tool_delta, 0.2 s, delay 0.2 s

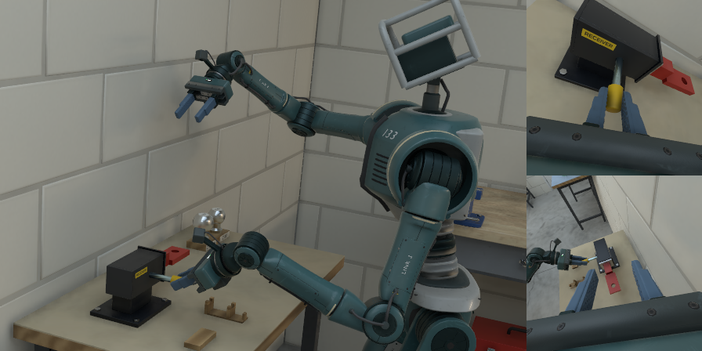R -153 333 1912, -42 57 -70, -86 0 52, 51. L -123 647 1601, -70 56 44, 36 -26 90, 21. Base. Camera 733, 2 24 97, 100 -9 0

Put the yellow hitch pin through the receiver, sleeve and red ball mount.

R500500500 L519500527500500500489 B500500500
